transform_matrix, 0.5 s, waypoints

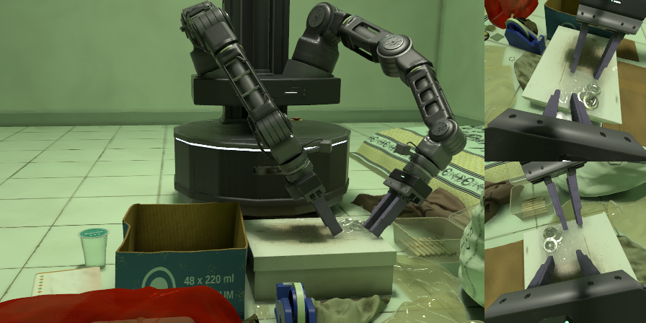R 601 68 118, 1 53 -85, 100 -1 0, 52. L 635 155 118, 7 -64 -77, -100 -6 -3, 25. Camera 1707 -281 511, -97 12 -21, 12 99 1
right matrix: 0.011 1.000 0.009 0.601 0.849 -0.014 0.529 0.068 0.529 0.002 -0.849 0.118; gripper: 0.052
left matrix: 0.028 -0.997 0.066 0.635 -0.767 -0.064 -0.638 0.155 0.641 -0.033 -0.767 0.118; gripper: 0.025

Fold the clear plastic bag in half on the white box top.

right matrix: 0.010 1.000 0.009 0.601 0.849 -0.014 0.528 0.068 0.528 0.002 -0.849 0.117
left matrix: 0.026 -0.997 0.068 0.636 -0.769 -0.064 -0.636 0.155 0.639 -0.036 -0.768 0.117
